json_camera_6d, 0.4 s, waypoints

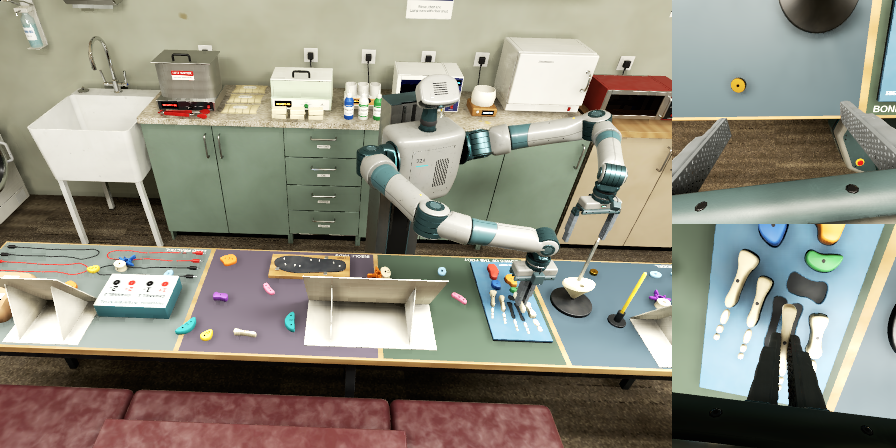R 618 257 1502, -2 79 62, 100 -2 5, 9. L 894 46 1620, -2 79 61, -99 5 -9, 128. Base. Camera 1178, 2 -79 -61
{"right": {"position": [0.618, 0.257, 1.502], "rotation": [-0.053, -0.618, 0.784, 0.998, -0.019, 0.053], "gripper": 0.009}, "left": {"position": [0.894, 0.046, 1.620], "rotation": [0.102, 0.606, -0.789, -0.995, 0.049, -0.090], "gripper": 0.128}, "base": [0.000, 0.000, 0.000]}

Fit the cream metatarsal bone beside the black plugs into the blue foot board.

{"right": {"position": [0.630, 0.261, 1.499], "rotation": [-0.003, -0.611, 0.791, 1.000, 0.007, 0.009], "gripper": 0.000}, "left": {"position": [0.894, 0.046, 1.620], "rotation": [0.102, 0.606, -0.789, -0.995, 0.050, -0.090], "gripper": 0.128}, "base": [0.000, 0.000, 0.000]}
